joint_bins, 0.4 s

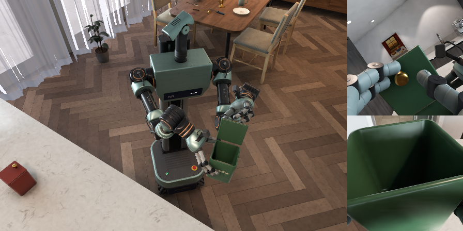R joints 71 -11 81 -152 97 -109, 701 -16 334, 61 62 -50, 71 -70 0, 87, tips 0 -52 147, 12 52 148, -12 53 147. L joints 56 -11 111 -145 70 -140, 628 42 463, 73 -65 22, -42 -68 -60, 26, tips 0 23 145, 12 -14 145, -12 -26 147. Torso joints 647. Camera 1119 -283 1073, -67 15 -73, 22 97 0

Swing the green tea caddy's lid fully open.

128 128 128 128 128 128 146 128 128 128 128 128 128 128 128 128 125 132 135 131 131 131 89 128 128 128 128 122 129 128 132 128 128
